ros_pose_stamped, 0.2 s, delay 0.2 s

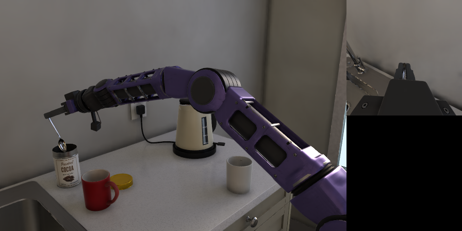R 888 56 237, 89 31 -34, 32 -95 -3, 8. Camera -23 496 503, 63 -72 -29, -76 -65 -2
pose: {position: {x: 0.8878, y: 0.0563, z: 0.2366}, orientation: {x: -0.811, y: -0.123, z: -0.563, w: 0.103}}
gripper: {position: 0.0082}

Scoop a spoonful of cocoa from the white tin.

pose: {position: {x: 0.8810, y: 0.0562, z: 0.2141}, orientation: {x: -0.777, y: -0.120, z: -0.608, w: 0.111}}
gripper: {position: 0.0000}
